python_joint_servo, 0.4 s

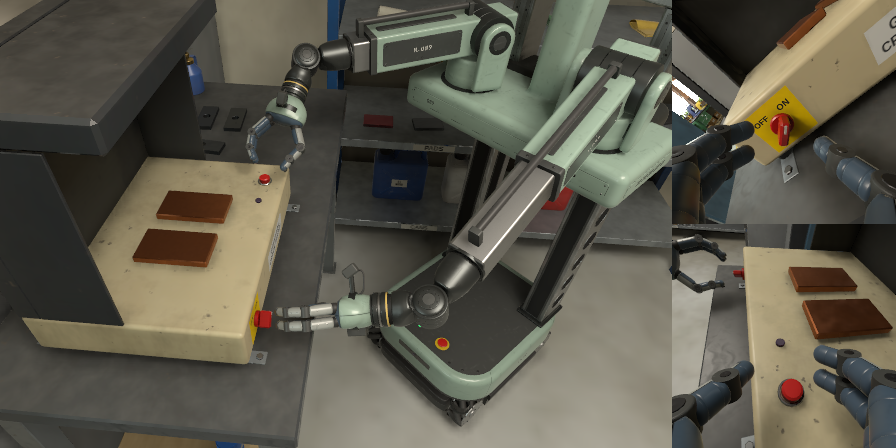R joints 23 86 20 49 -57 10, 629 -246 171, 71 39 -58, 57 -80 16, 51, tips 0 -35 145, 12 33 146, -12 33 146. L joints 5 70 200 91 -48 -60, 800 57 79, 70 -69 -21, -61 -41 -68, 51, tips 0 35 146, 12 -33 147, -12 -33 147. Torso joints 694. Camera 1079 494 775, -48 -55 -68, -77 64 2
right.servo_j([0.400, 1.504, 0.020, 0.862, -0.996, 0.170])
right.gripper.move(0.051)
right.move_thumb(0.000, -0.035, 0.145)
right.move_index(0.012, 0.033, 0.146)
right.move_middle(-0.012, 0.033, 0.146)
left.servo_j([0.093, 1.222, 0.200, 1.591, -0.844, -1.043])
left.gripper.move(0.051)
left.move_thumb(0.000, 0.035, 0.146)
left.move_index(0.012, -0.033, 0.147)
left.move_middle(-0.012, -0.033, 0.147)
torso.move(0.694)

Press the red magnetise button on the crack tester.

right.servo_j([0.394, 1.492, 0.017, 0.861, -0.963, 0.209])
right.gripper.move(0.052)
right.move_index(0.012, 0.034, 0.146)
right.move_middle(-0.012, 0.034, 0.146)
left.servo_j([0.089, 1.216, 0.205, 1.600, -0.847, -1.074])
